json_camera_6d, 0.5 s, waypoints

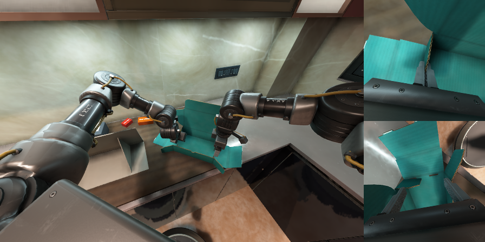R 186 128 623, 4 64 76, -37 72 -59, 91. L -13 101 750, 20 27 94, 93 24 -27, 2. Base. Head 22 42. Camera 616, 0 -75 -67
{"right": {"position": [0.186, 0.128, 0.623], "rotation": [0.929, 0.253, -0.268, -0.366, 0.722, -0.587], "gripper": 0.091}, "left": {"position": [-0.013, 0.101, 0.750], "rotation": [0.300, -0.932, 0.205, 0.932, 0.241, -0.270], "gripper": 0.002}, "base": [0.000, 0.000, 0.000], "head": [0.384, 0.732]}

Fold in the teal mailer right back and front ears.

{"right": {"position": [0.207, 0.196, 0.582], "rotation": [0.931, 0.285, -0.226, -0.364, 0.714, -0.599], "gripper": 0.091}, "left": {"position": [-0.013, 0.109, 0.761], "rotation": [0.313, -0.924, 0.222, 0.928, 0.247, -0.279], "gripper": 0.000}, "base": [0.000, 0.000, 0.001], "head": [0.383, 0.732]}
